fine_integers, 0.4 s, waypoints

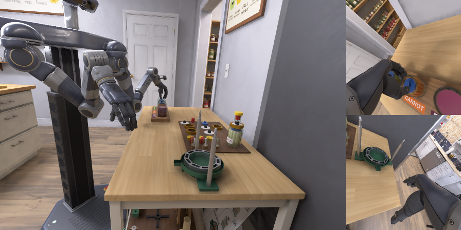R 474 -77 209, 0 0 -100, 100 0 0, 96, tips 15 -12 123, 21 106 124, 4 106 125, -13 107 122, -28 104 102. L 106 635 160, 0 0 -100, -5 -100 0, 26, tips 14 -26 125, 24 -68 125, 6 -68 125, -10 -42 60, -22 -39 55. Base. Camera 927 -436 406, -53 80 -28, 82 56 5
47449,-7687,20900,-22210,-22215,43,9600,1494,-1203,12307,2111,10564,12424,395,10632,12533,-1255,10667,12163,-2815,10435,10223,10568,63518,16024,31394,-787,57,2640,1431,-2631,12452,2402,-6759,12510,564,-6782,12513,-988,-4153,5958,-2166,-3946,5455,0,0,0

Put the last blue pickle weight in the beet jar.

47480,-7698,20882,-22206,-22209,52,9600,1492,-1200,12307,2112,10562,12425,393,10631,12533,-1256,10666,12164,-2816,10434,10224,26068,64705,13930,31162,-3824,33,2739,1445,-2541,12449,2401,-6758,12509,664,-6818,12512,-983,-4019,6587,-2129,-3943,5882,-8,-8,-1
